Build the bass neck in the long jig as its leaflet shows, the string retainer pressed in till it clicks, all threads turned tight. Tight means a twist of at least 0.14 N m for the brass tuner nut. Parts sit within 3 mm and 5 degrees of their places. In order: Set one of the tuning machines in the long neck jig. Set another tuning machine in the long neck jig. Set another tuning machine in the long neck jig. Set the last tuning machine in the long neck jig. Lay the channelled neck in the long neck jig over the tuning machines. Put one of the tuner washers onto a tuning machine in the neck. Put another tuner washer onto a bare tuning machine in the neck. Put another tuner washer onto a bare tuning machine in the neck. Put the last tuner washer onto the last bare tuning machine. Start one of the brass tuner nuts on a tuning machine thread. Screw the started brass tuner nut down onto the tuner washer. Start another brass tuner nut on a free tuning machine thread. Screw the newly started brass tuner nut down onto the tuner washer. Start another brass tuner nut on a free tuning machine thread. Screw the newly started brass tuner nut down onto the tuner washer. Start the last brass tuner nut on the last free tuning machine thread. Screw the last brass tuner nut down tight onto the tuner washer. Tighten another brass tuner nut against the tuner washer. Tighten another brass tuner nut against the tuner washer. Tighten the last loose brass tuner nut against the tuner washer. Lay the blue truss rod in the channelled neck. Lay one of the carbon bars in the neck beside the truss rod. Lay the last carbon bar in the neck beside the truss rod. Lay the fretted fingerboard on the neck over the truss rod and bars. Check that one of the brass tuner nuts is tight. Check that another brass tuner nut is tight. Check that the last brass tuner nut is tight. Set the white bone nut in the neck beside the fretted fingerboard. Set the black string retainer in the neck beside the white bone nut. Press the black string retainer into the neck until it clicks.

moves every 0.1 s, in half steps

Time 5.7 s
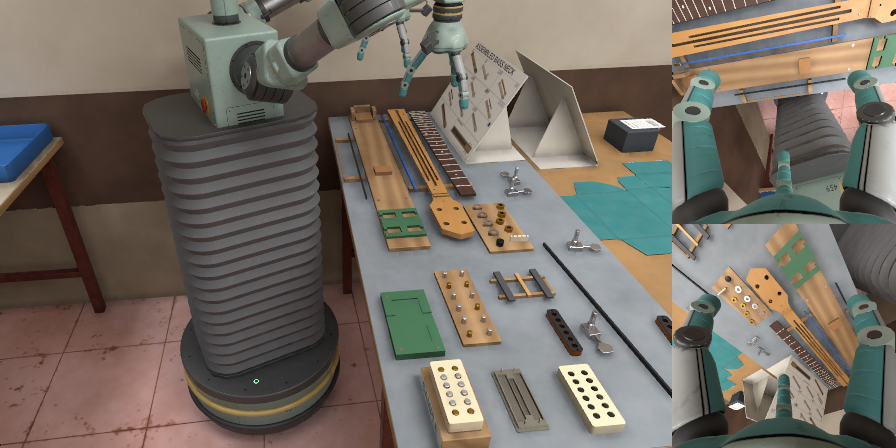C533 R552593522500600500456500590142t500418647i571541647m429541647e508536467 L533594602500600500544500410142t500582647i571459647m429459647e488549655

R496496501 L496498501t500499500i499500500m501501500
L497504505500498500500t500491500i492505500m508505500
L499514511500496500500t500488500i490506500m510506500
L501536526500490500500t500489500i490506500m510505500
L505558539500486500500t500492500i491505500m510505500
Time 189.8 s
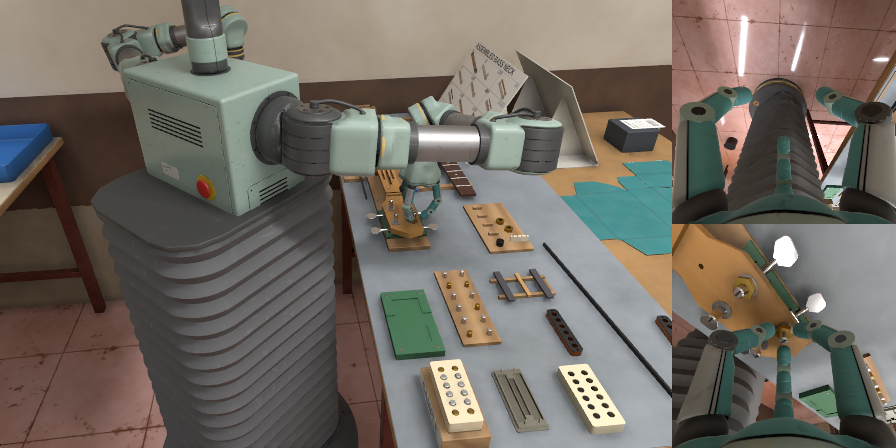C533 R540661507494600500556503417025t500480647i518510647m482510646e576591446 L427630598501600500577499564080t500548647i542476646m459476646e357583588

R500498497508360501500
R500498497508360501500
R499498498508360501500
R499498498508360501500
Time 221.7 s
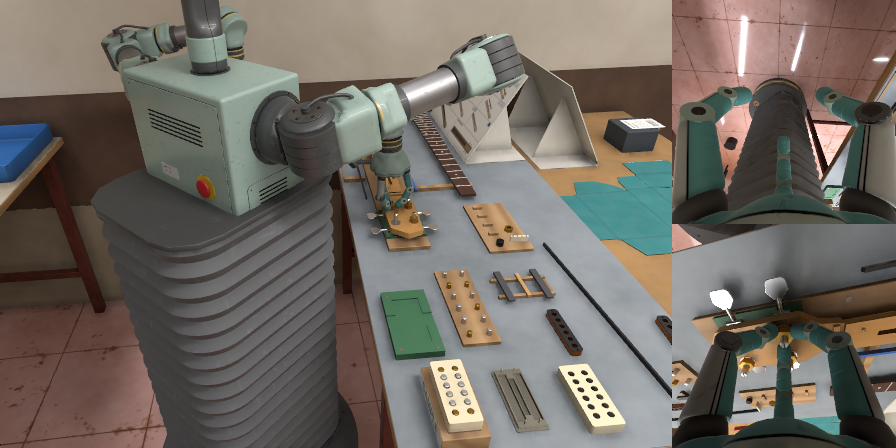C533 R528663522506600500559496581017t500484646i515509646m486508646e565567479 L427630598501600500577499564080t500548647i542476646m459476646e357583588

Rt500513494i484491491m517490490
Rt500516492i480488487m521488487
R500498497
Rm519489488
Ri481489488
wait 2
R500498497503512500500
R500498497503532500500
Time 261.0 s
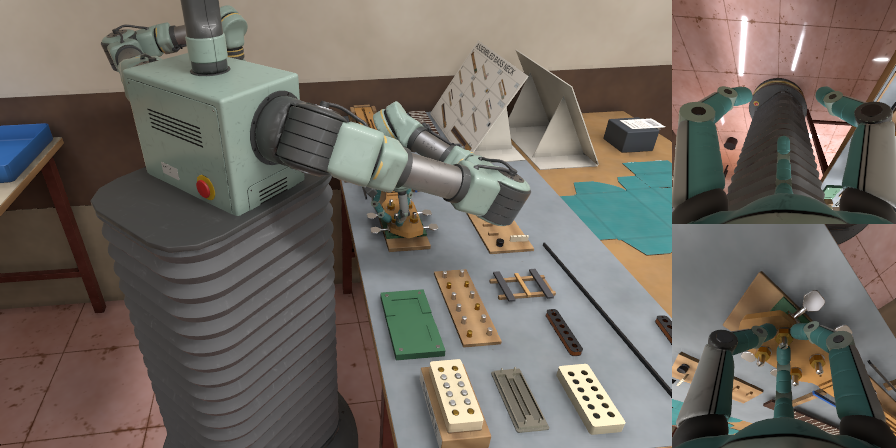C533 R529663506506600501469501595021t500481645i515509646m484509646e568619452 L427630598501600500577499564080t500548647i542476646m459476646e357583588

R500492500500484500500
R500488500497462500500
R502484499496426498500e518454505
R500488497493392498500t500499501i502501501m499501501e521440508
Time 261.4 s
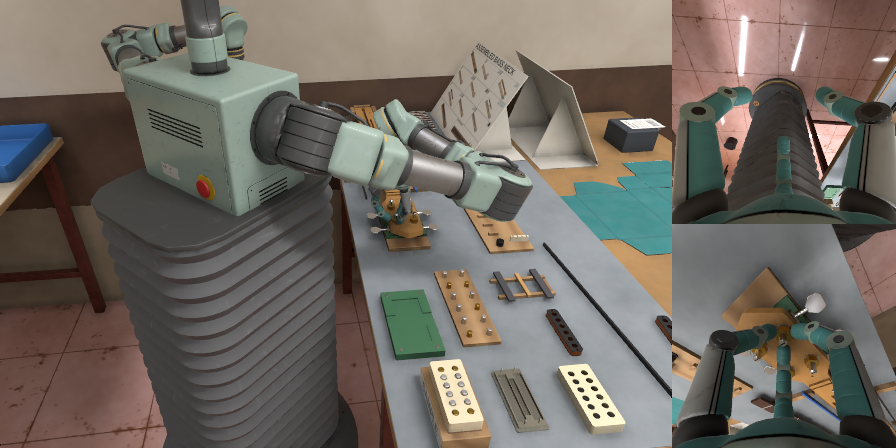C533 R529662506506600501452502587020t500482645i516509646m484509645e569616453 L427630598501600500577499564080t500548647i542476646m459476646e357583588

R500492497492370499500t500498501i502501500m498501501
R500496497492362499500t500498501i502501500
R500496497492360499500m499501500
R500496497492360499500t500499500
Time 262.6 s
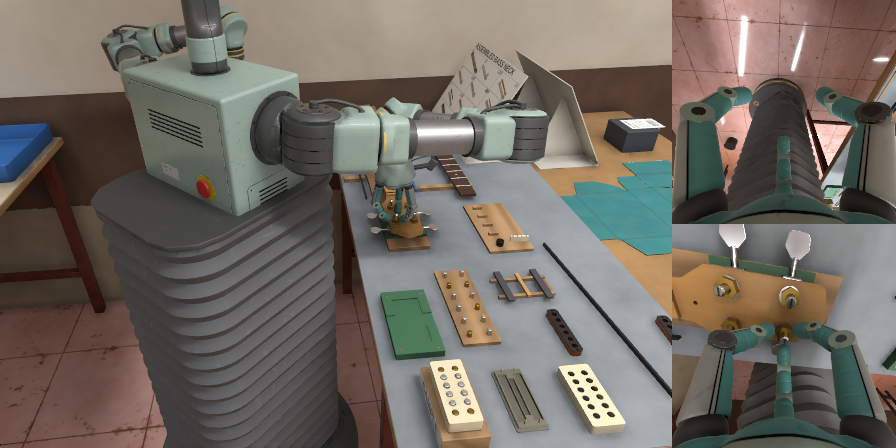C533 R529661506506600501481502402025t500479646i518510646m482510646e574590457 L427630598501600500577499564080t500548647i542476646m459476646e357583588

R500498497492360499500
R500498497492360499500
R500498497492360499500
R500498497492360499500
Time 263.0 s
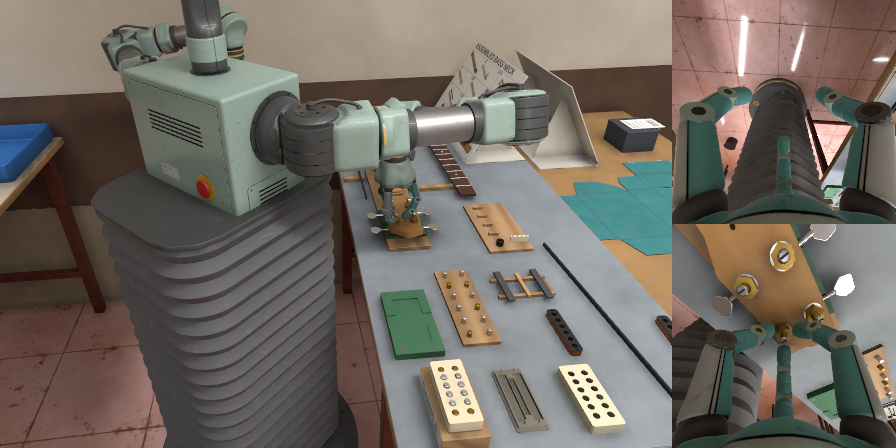C533 R529661506506600500560497420025t500479646i518510646m482510646e574583459 L427630598501600500577499564080t500548647i542476646m459476646e357583588

R499498498492360499500
R499496498492360499500
R499496498492360499500
R500498497492360499500
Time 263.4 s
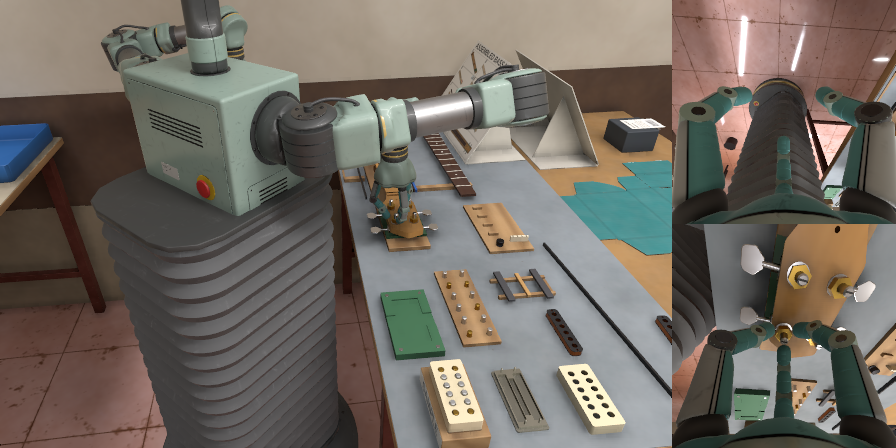C533 R529661506506600500598494480025t500479646i518510646m482510646e573575462 L427630598501600500577499564080t500548647i542476646m459476646e357583588

R500502497492360499500
R500506497492364499500
R500510497494388500500
R500512497494420500500t500504500i497498500m503499500
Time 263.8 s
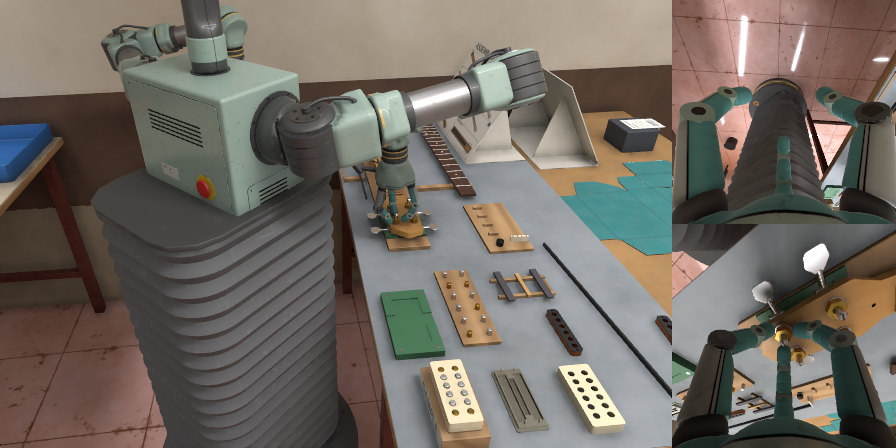C533 R529662506506600500577495564025t500479646i518510646m482510646e571569465 L427630598501600500577499564080t500548647i542476646m459476646e357583588

R500508497497456500500i496498500m503498500
Rt500505500m503498500
Rt500501500i499500500m500499500
Rt500505498i494497497m506496497
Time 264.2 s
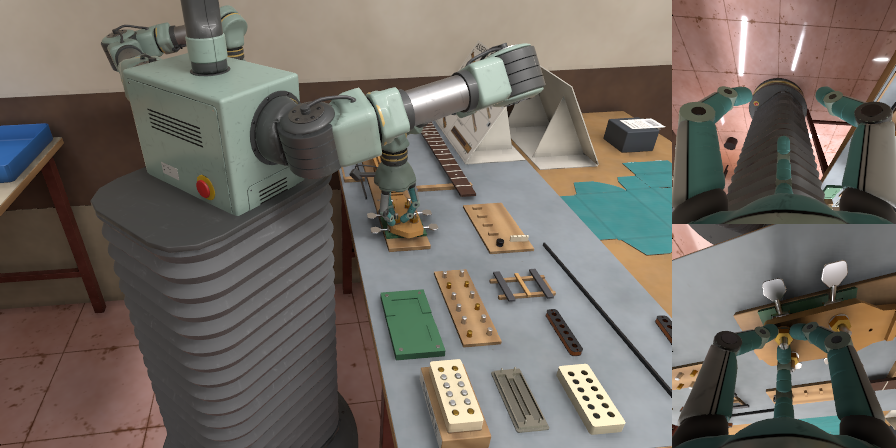C533 R529663506506600500563496578018t500483647i514508646m485509646e571568467 L427630598501600500577499564080t500548647i542476646m459476646e357583588

Rt500511494i486492492m514492492
Rt500516491i480488487m521488487
Rt500515492m519489488
Rt500509495i488493493m513493493
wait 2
R500498497502514499500
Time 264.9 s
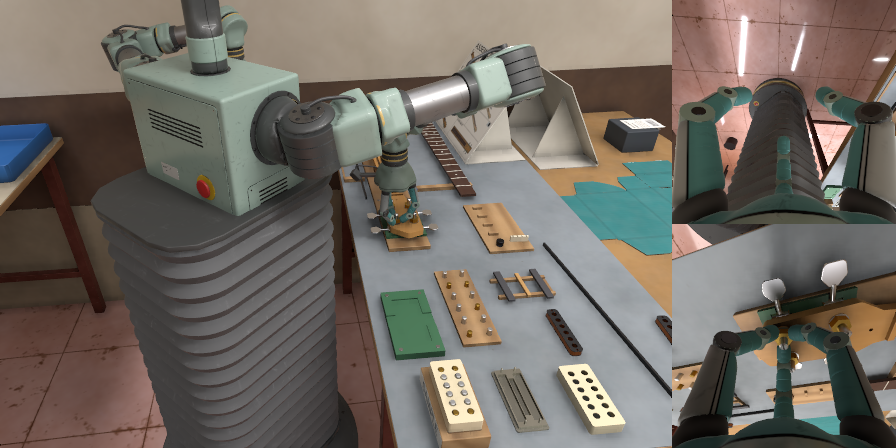C533 R529664506506600500563496577014t500485645i512507645m487507645e571568467 L427630598501600500577499564080t500548647i542476646m459476646e357583588

R500498497503532500500
R500498497506572500500
R500498497507608502500
R500498497508634501500
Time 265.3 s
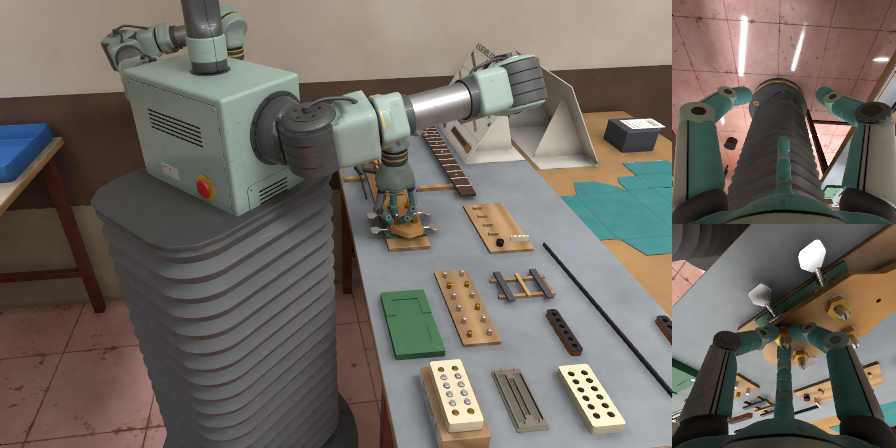C533 R529664506506600500590494543014t500485645i513507645m487508645e572572465 L427630598501600500577499564080t500548647i542476646m459476646e357583588

R500498497508642501500
R499498498508644501500t500511495i486494492m513491492
R499498498508646501500t500512494i484493491m515490491
R499498498511646501500t500514493i482491489m517489489
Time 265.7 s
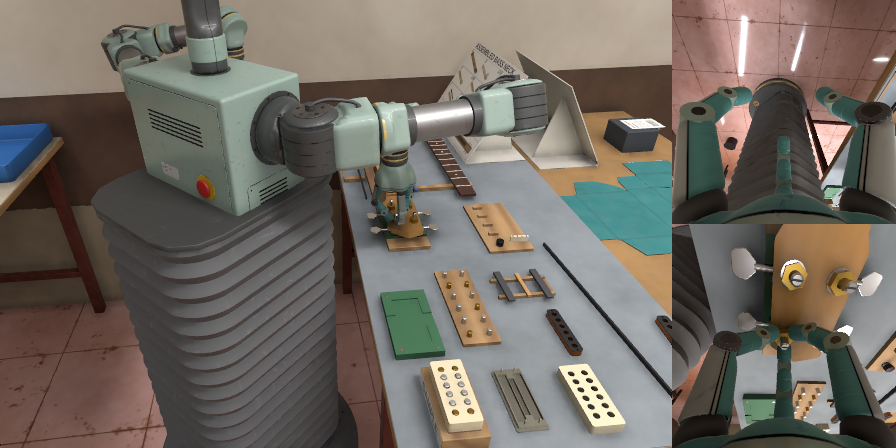C533 R529664506506600500591494460013t500485645i513507645m487508645e574580461 L427630598501600500577499564080t500548647i542476646m459476646e357583588

R500498497510646499500t500514493i481490488m518488488
R500498497510644499500
R499498498508644501500e501542489
R499498498508644501500t500512495i484493491m514490492
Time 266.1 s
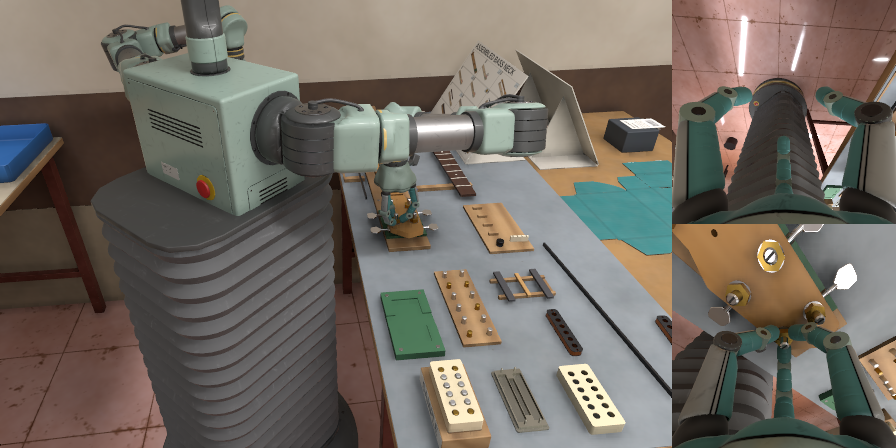C533 R529664506506600500530498405013t500485645i513507645m487508645e574589458 L427630598501600500577499564080t500548647i542476646m459476646e357583588

R499498498510646499500t500510495i486494492m512491493
R500498497510646499500t500512494i484492490m514490491
R500498497510646499500t500514493i482491489m516489490
R499498498510644502500i481490488m517489489
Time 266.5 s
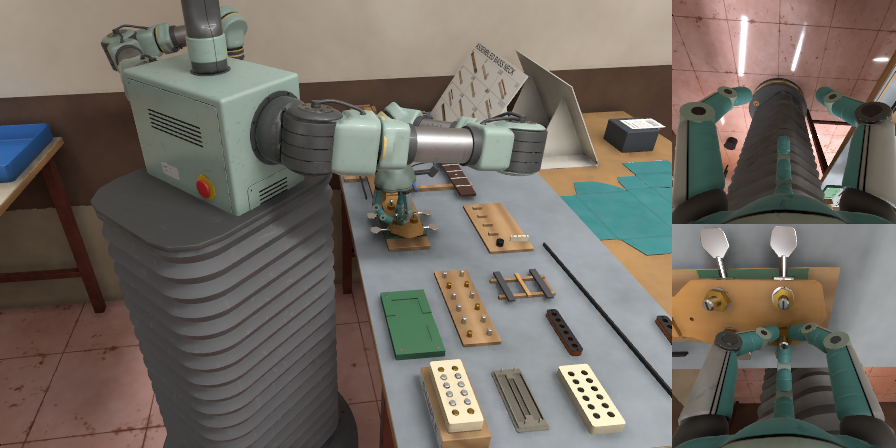C533 R529664506506600500447503415013t500485646i513507645m487508645e574596456 L427630598501600500577499564080t500548647i542476646m459476646e357583588

R499498498508644501500
R499498498508646501500t500515492
R499498498510646499500
R499498498510646499500
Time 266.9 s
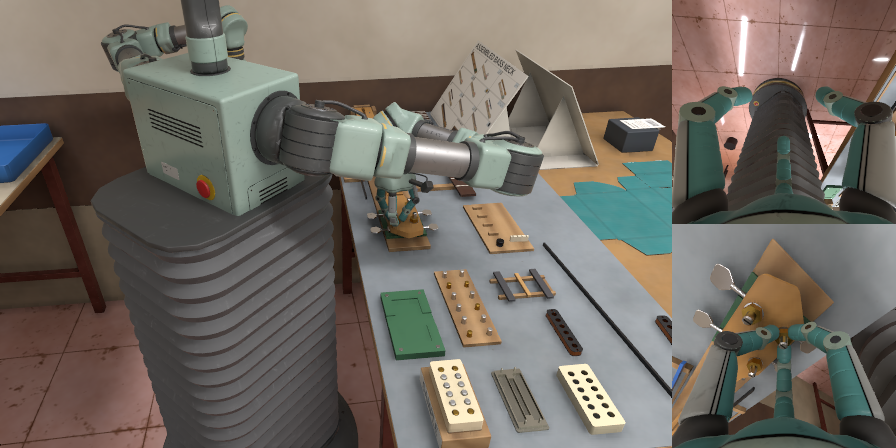C533 R529664506506600501401506485013t500485646i513506645m488508645e573605454 L427630598501600500577499564080t500548647i542476646m459476646e357583588

R499498498510644499500
R499498498508644501500
R500498497508644501500i480492488m516488490
R500498497508646501500
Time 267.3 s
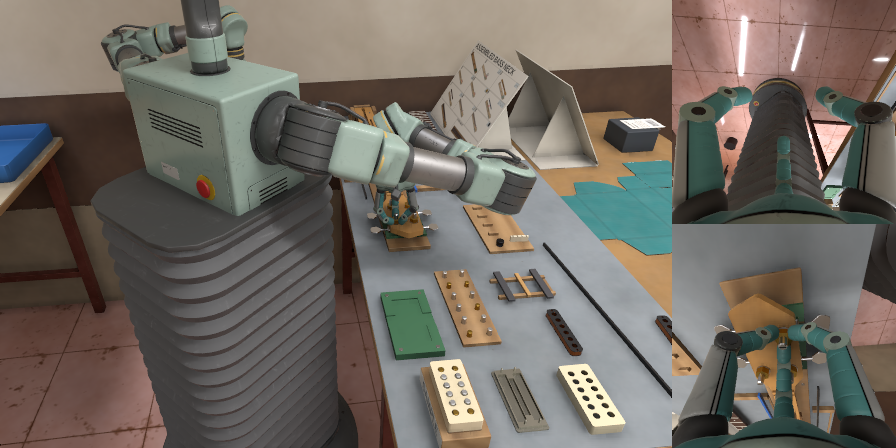C533 R529664506506600500424504565013t500485646i512507645m487507645e570614452 L427630598501600500577499564080t500548647i542476646m459476646e357583588

R500498497508638501500t500511494i485494492m512491493
R502496499506598500500t500504499i495497498m505497498
Rt500499500i501499500m500501499
R500496497502516499500t500498500i502500500m499501499
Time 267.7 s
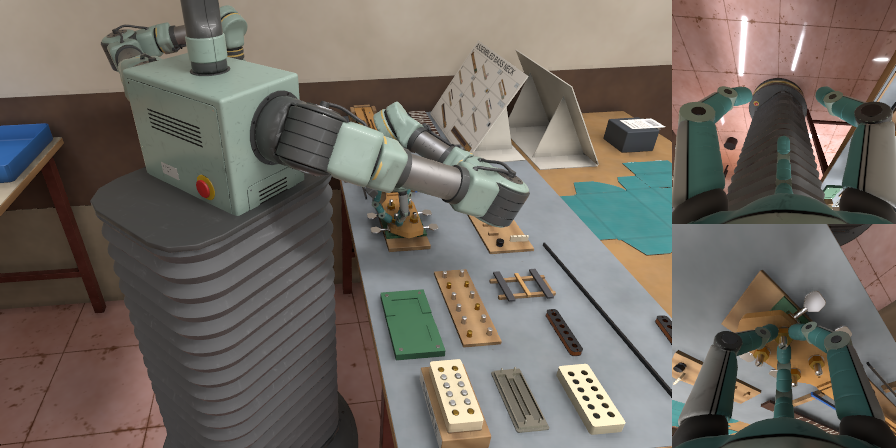C533 R529664506506600500468502595017t500483646i514507646m486508645e568620452 L427630598501600500577499564080t500548647i542476646m459476646e357583588

Rt500498499i502501499m498501499
hold
Rt500499500
Rm501500500
R499496498500496500500t500498501i501501501m499500501
R500492500498482501500i502502502m498501502e508480503
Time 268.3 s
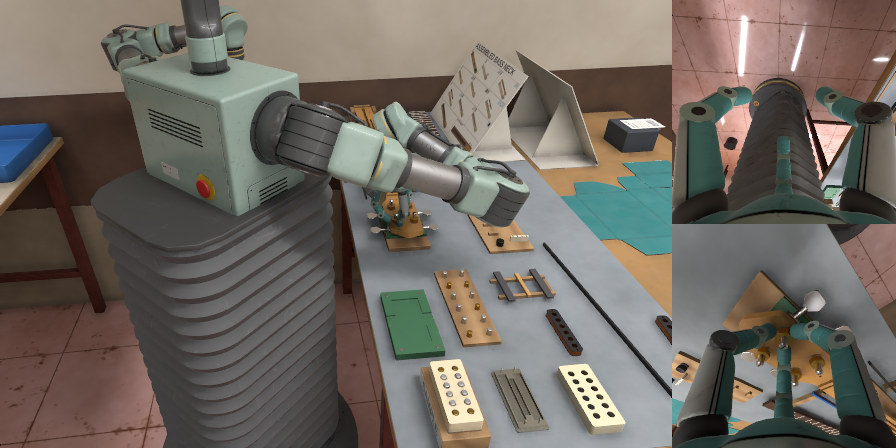C533 R529664506507600500468502595020t500481646i516508645m484509645e568620452 L427630598501600500577499564080t500548647i542476646m459476646e357583588

R500486500498462501500e514464504
R502484499496426501500t500499500
R500486497494392500500t500499500i501501500
R499490496492368499500i501501500
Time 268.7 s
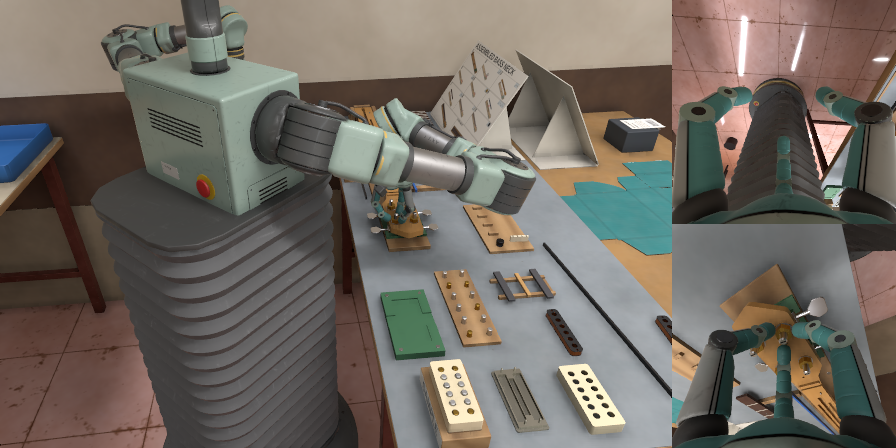C533 R529662506506600501437503577024t500480646i517510646m483510647e570613453 L427630598501600500577499564080t500548647i542476646m459476646e357583588

R500494497492360499500m499500500
R500496497492360499500
R500498497493360501500
R500498497493360501500
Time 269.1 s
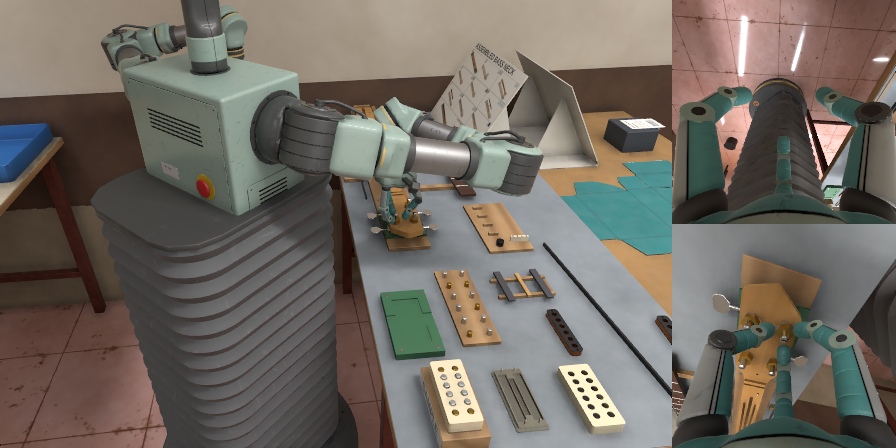C533 R529661506506600500400506506025t500479646i518510646m482510647e573604454 L427630598501600500577499564080t500548647i542476646m459476646e357583588

R500498497493358501500
R500498497493358498500
R499498498493358498500
R499498498492360499500
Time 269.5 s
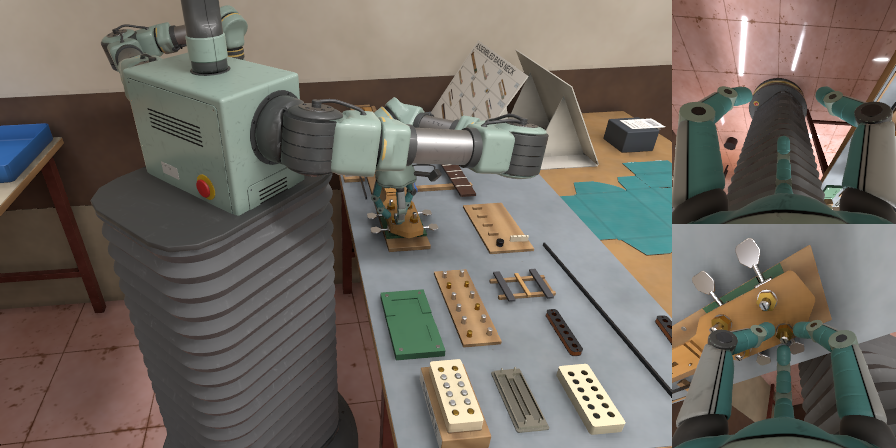C533 R529661506506600501429505429025t500479646i518510646m482510647e574596455 L427630598501600500577499564080t500548647i542476646m459476646e357583588

R499498498492360499500
R500498497492360499500
R500496497492358499500
R500496497492358499500
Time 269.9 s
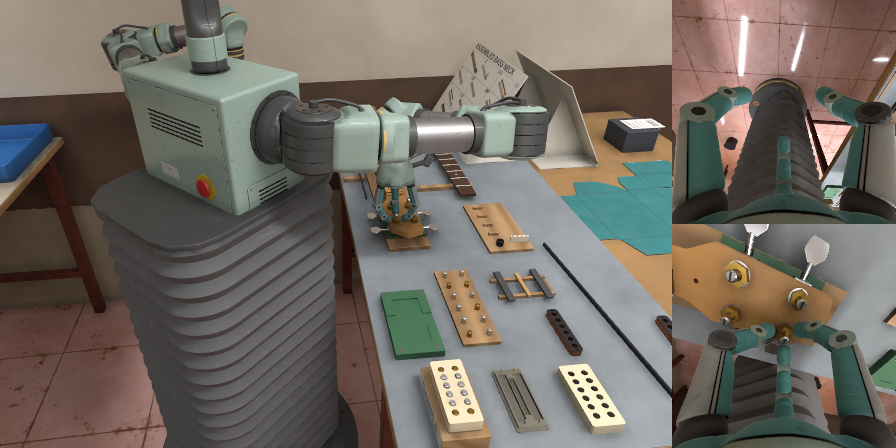C533 R529661506506600500494501400025t500479646i518510646m482510647e574589457 L427630598501600500577499564080t500548647i542476646m459476646e357583588

R500498497492358499500
R500498497493360501500
R499498498493360501500
R499498498493358501500
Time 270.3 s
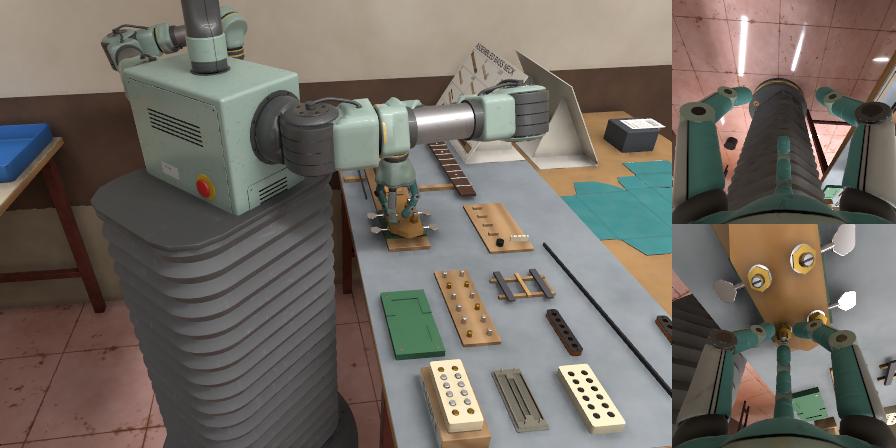C533 R529661506506600500577496436025t500479646i518510646m482510647e574581460 L427630598501600500577499564080t500548647i542476646m459476646e357583588

R500498497493358498500
R500498497493358498500
R500498497492360499500
R499502498492360499500
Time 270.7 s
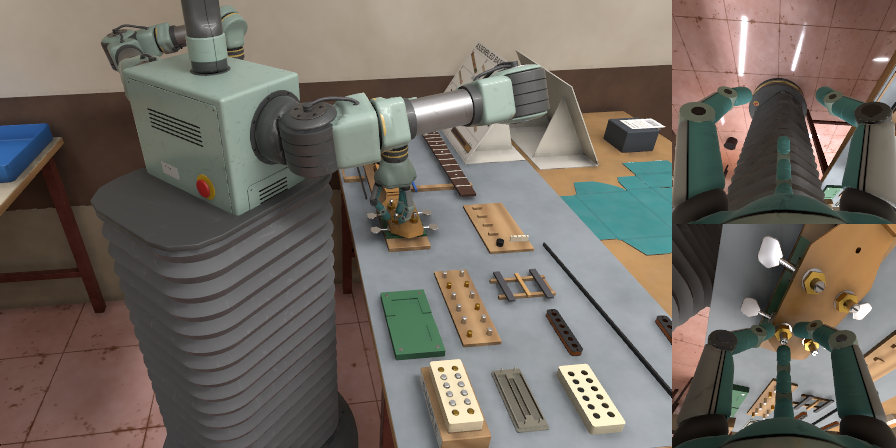C533 R529661506506600501599494515025t500479646i518510646m482510647e573574463 L427630598501600500577499564080t500548647i542476646m459476646e357583588

R500506497492364499500
R500510497494388500500
R500510497494420500500t500504500i497498500m504498500
R500508497497456500500i496498500
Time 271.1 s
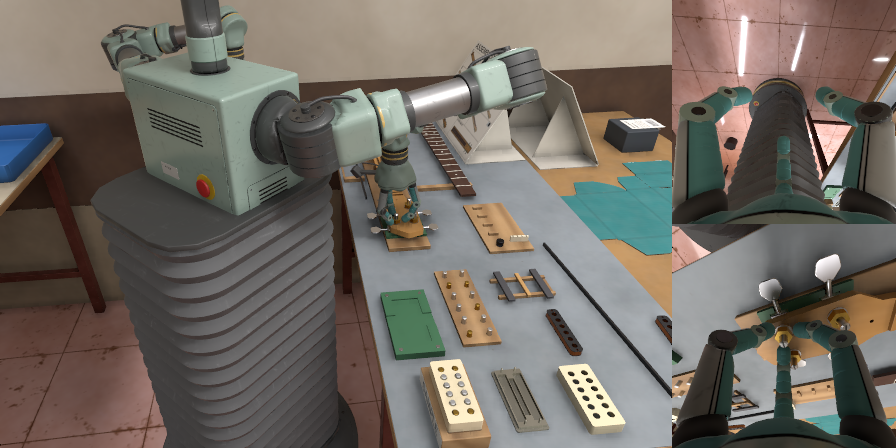C533 R529663506506600500567496575024t500480646i518510646m482510647e571569466 L427630598501600500577499564080t500548647i542476646m459476646e357583588

Rt500505500i496498500m505498500
Rt500501499i498499499m502499499
Rt500507497i491495496m510494495
Rt500513494i484491491m517490490
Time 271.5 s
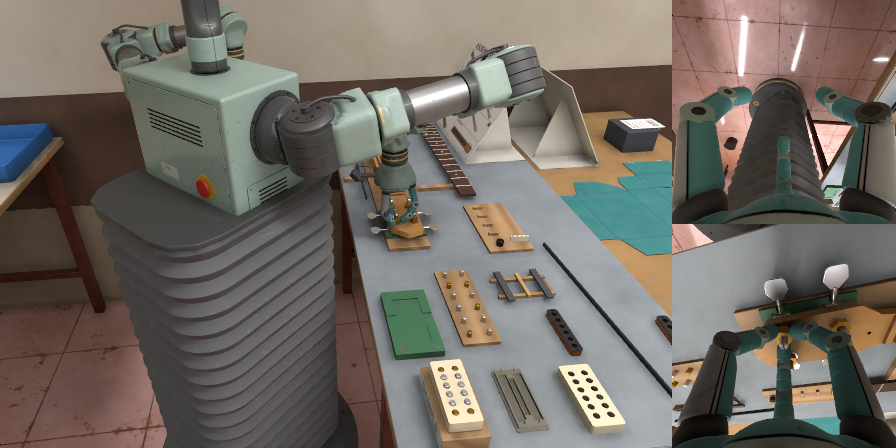C533 R529664506506600500560496580016t500484646i514508646m486508646e571568466 L427630598501600500577499564080t500548647i542476646m459476646e357583588

Rt500511495i487493493m514492492
hold
hold
R500498497503514500500
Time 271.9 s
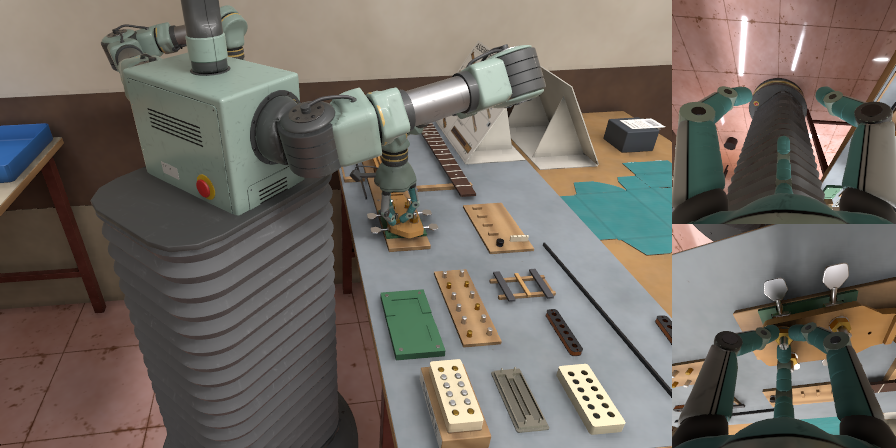C533 R529664506506600500560496580014t500485646i513507645m487508646e571568466 L427630598501600500577499564080t500548647i542476646m459476646e357583588

R500498497503532500500
R499498498506572500500
R499498498506608500500
R499500498508634501500
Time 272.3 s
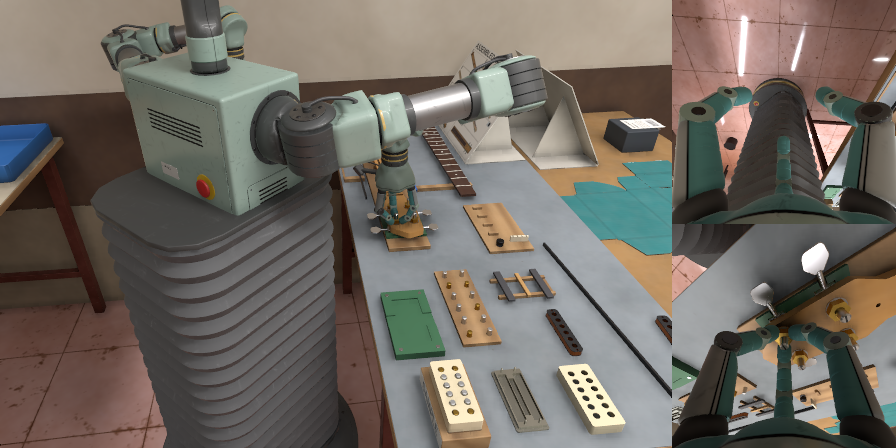C533 R529664506506600500583495555014t500485645i513507645m487508646e572572465 L427630598501600500577499564080t500548647i542476646m459476646e357583588

R502498499508644501500t500510495i487493492m514490491
R500498497508646501500t500512494i485492491m516489490
R502498499508648501500t500510495i486493492m514490491
R499498498508648501500
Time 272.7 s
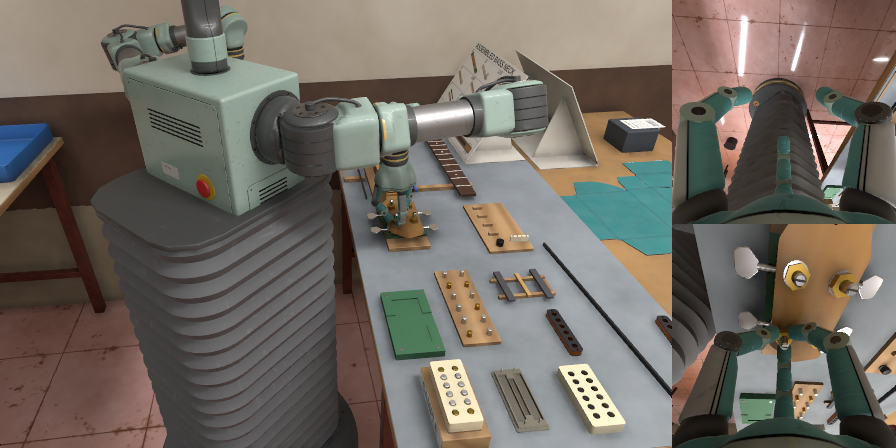C533 R529664506506600500593495463014t500485645i513507645m487508646e574581461 L427630598501600500577499564080t500548647i542476646m459476646e357583588

R499498498510648499500t500509496i487494493m512491493
R499498498510648499500t500510495i486493492m514490492
R499498498510646499500e502546485
R500498497508646501500t500509495i487493492m512491492
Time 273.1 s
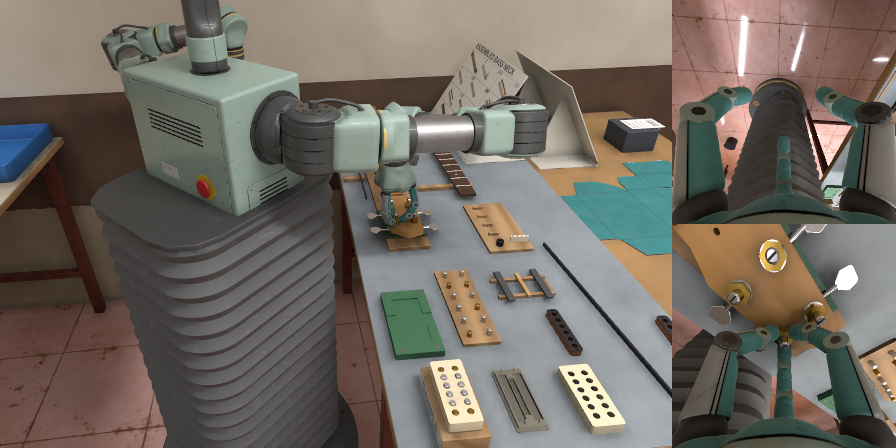C533 R529664506506600500531498405014t500485645i513507646m487508646e574589458 L427630598501600500577499564080t500548647i542476646m459476646e357583588

R500498497508646501500t500511494i485492491m514489491
R499498498508648501500t500513494i483492490m516488490
R499498498508648501500t500515493i481491488m517488489
R499498498508648501500
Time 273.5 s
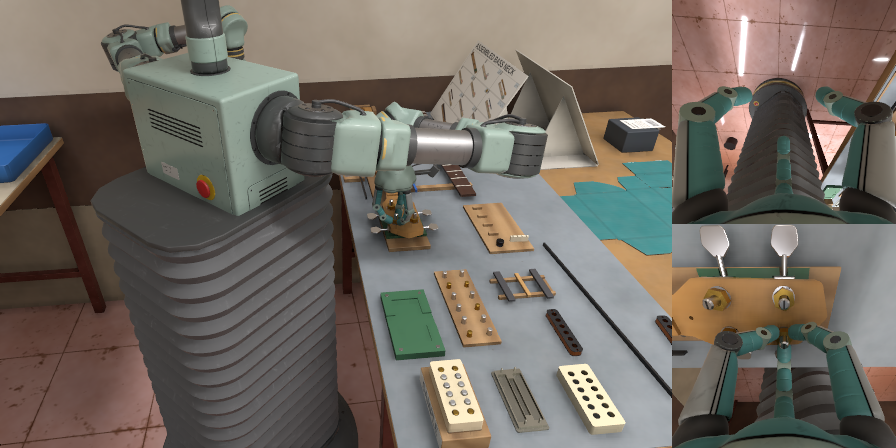C533 R529664506505600500448503415013t500485646i513507645m488507645e574597455 L427630598501600500577499564080t500548647i542476646m459476646e357583588

R499498498508646501500t500515492
R499498498510646499500
R499498498510646499500
R499498498508648501500
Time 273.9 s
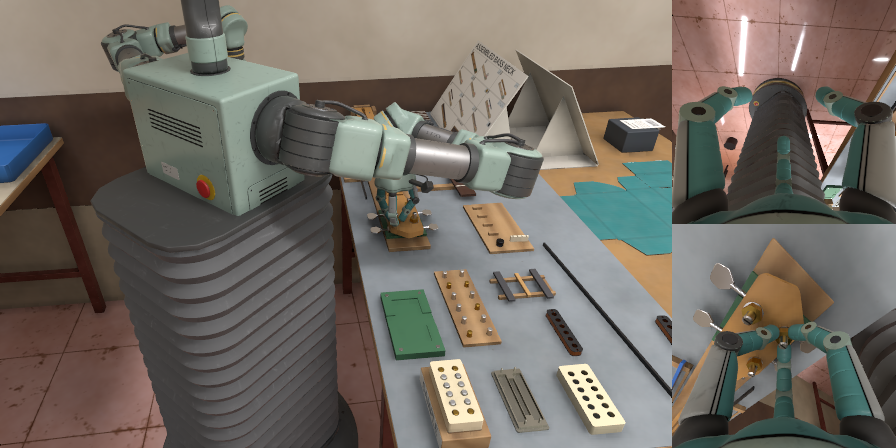C533 R529664506506600501401506485013t500485646i513506645m488507645e572606453 L427630598501600500577499564080t500548647i542476646m459476646e357583588

R500498497508648501500
R500498497508646501500
R499498498508646501500
R499498498508646501500
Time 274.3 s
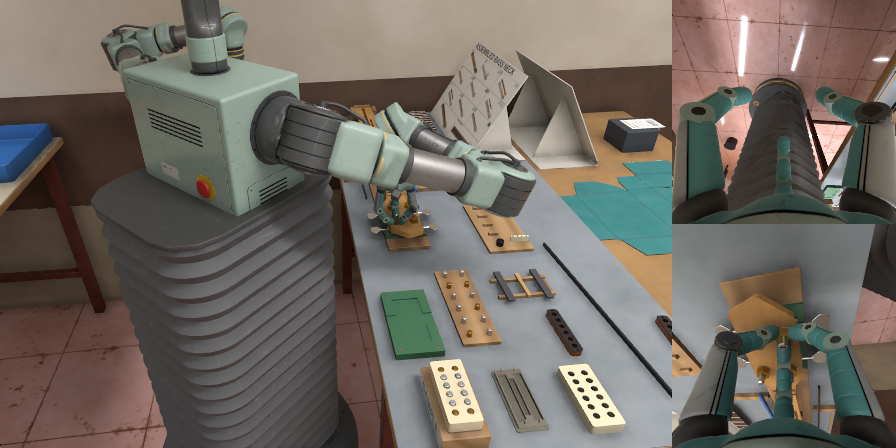C533 R529664506506600501425504565013t500485646i513506645m487507645e570615452 L427630598501600500577499564080t500548647i542476646m459476646e357583588

R499498498508640501500t500512494i486494492m513490492
R500496497506598500500t500504498i495498498m505497498e490522501
R499496498503552500500t500499500i501500500m500501500
Rt500498500i502501500m499501500
